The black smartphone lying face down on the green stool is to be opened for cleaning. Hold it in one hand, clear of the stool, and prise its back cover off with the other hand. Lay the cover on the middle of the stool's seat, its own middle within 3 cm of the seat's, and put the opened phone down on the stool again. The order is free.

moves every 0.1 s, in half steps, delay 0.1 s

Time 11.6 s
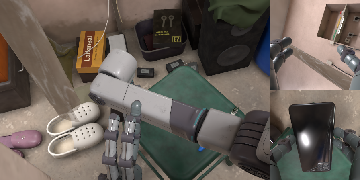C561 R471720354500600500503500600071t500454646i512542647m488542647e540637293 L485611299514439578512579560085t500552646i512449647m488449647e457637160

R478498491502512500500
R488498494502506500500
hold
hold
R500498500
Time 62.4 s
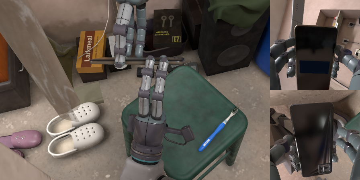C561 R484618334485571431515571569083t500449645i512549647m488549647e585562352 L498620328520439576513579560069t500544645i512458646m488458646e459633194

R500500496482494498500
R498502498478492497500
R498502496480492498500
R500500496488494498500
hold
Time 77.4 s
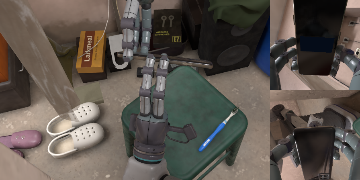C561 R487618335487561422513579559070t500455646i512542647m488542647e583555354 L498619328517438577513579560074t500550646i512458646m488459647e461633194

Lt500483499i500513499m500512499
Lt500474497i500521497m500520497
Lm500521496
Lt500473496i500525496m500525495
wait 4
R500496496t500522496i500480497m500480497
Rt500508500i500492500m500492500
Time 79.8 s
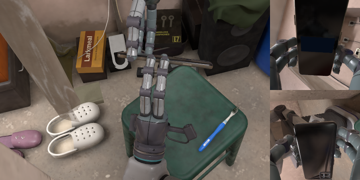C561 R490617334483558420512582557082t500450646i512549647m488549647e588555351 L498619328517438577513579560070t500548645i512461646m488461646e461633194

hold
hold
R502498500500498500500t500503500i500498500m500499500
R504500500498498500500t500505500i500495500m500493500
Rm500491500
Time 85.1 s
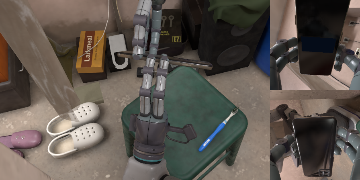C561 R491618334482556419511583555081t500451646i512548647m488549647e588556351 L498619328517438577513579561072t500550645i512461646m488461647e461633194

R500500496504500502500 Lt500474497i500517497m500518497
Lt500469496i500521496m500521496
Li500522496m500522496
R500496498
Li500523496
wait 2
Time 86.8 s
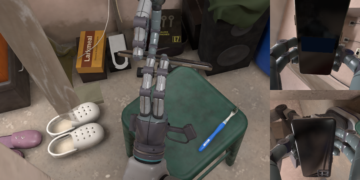C561 R491618334482557420511582557071t500454645i512542646m488542646e588556351 L498619328517438577513579561070t500548645i512462646m488461647e461633194

Rm500483498
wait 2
Rt500510499i500492499m500491499
Rt500499500i500499500m500499500
Ri500501500m500501500
Rt500499500i500502500m500502500
Rt500499500i500502500m500502500
Rt500498500i500503500m500503500
Rt500496500i500505500m500505500
Rt500497500
Rt500499500
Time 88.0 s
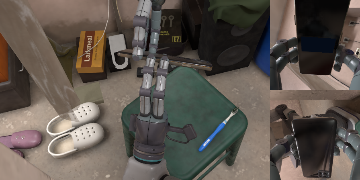C561 R491618334482557420511582557082t500449645i512549646m488549647e588556351 L498619328517438577513579561070t500548645i512462646m488462647e461633194

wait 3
R504494500508504500500
R506492502516506500500
R506492500512504500500 L502494496
hold
hold
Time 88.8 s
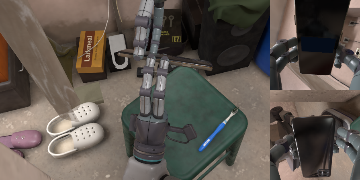C561 R492618335479563425512577562083t500449645i512549646m488549647e592555349 L498619328517438577513579561070t500548645i512462646m488462647e461633193

hold
R500496496t500507500i500495500m500495500
R502494494
Rt500505500i500495500m500495500
Rt500500501i500499500m500499500
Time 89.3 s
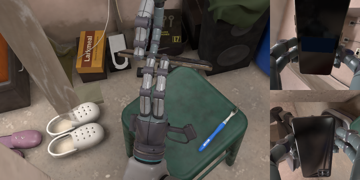C561 R491617335479563425512577562075t500454645i512545646m488545646e592555349 L498619328517438577513579560070t500549645i512462646m488462647e461633194

Rt500503500i500497500m500497500
Rt500504500
Rt500506500i500495500m500496500
Rt500506500m500495500
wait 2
R500494502
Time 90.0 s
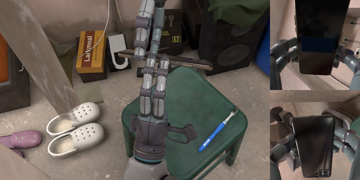C561 R492617335480563425512577562072t500454646i512543647m488543647e592555349 L498619328517438577513579561070t500549645i512462646m488462647e461633194

R502490506t500506500i500496500
R504488508
R504488508
R502490504 L500496498
hold
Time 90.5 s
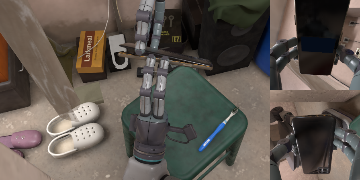C561 R492615337479563425512577562072t500454646i512543647m488543647e592555349 L498619328517438577513579561070t500548645i512462646m488462647e461633194

hold
hold
R504486510
R507474524
R513466538
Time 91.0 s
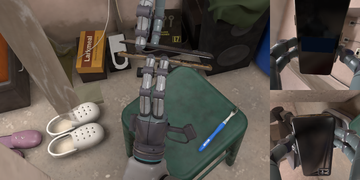C561 R493612341479563425512577562072t500454646i512543647m488543647e592555349 L498619328517438577513579561070t500548645i512462646m488462647e461633194

R515470546500500498500
R519498550504502496500
R521534550508506492500
R519562538512508486500
R517580524518510484500
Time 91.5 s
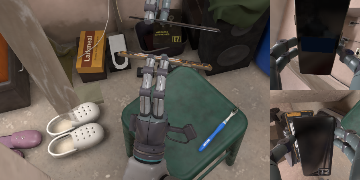C561 R498618354481568430520573566072t500454646i512543647m488543647e591555349 L498619328517438577513579560070t500548645i512462646m488462647e461633194

R516584514520512484500
R514584512522514483500
R514588512524516481500
R514584512524518483500
R514584512526518483500
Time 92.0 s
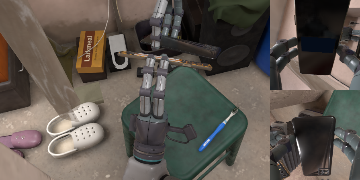C561 R502646359486585450543551575072t500454646i512543647m488543647e590556350 L498619328517438577513579560070t500548645i512462646m488462647e461633194

R512584510528518483500
R510582508528520485500
R510584504526520485500
R508588498526520487500
R506588492528520489500
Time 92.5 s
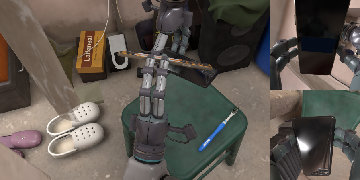C561 R505671362493596474562525574072t500454646i512543647m488543647e586559352 L498619328517438577513579560070t500548645i512462646m488462647e461633194

R504588488528520489500e462516517
R502588482526520491500
R498586480524518493500
R501588476520516494500
R499588478518514496500e452552507
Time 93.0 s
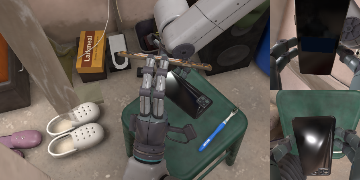C561 R505696357499600496575504566072t500454646i512543647m488543647e574566356 L498619328517438577513579561070t500548645i512462646m488462647e461633194

R500586480516512496500e456558501
R500576486e460554497
R498566490e468548493
R500556494e478544491
R502542498
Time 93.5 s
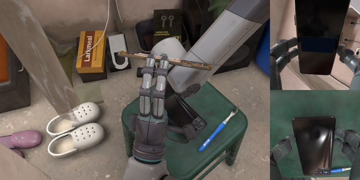C561 R505715355500600501578499563072t500454646i512543647m488543647e565580355 L498619328517438577513579560070t500548645i512462646m488462647e461633194

R502530498
R500516498
R500506498
hold
hold
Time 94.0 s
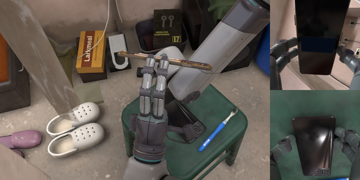C561 R505720355500600501578499563072t500454646i512543647m488543647e562584355 L498619328517438577513579561070t500548645i512462646m488462647e461633194

Rt500505500i500497500m500497500
Rt500502500i500499500m500499500
Rt500499500i500501500m500501500
Rt500499500i500501500m500502500
Rt500498500i500502500m500502500
Rt500498500i500503500m500503500
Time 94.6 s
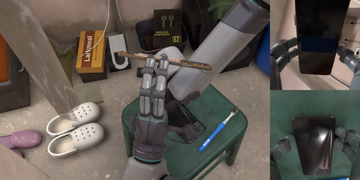C561 R505720355500600501578499563076t500452646i512545647m488545646e562584355 L498619328517438577513579561070t500548645i512462646m488462647e461633194

Rt500495500i500506500m500507500
Rt500497500m500507500
Rm500507500
hold
R500494500
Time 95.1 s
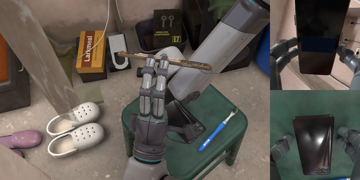C561 R505720355500600501578499563085t500449646i512550647m488553646e562584355 L498619328517438577513579561070t500548645i512462646m488462647e461633194

R500480500
R500462498m500499500
R502444500m500498500
R502428502
R500412508494496502500m500498500
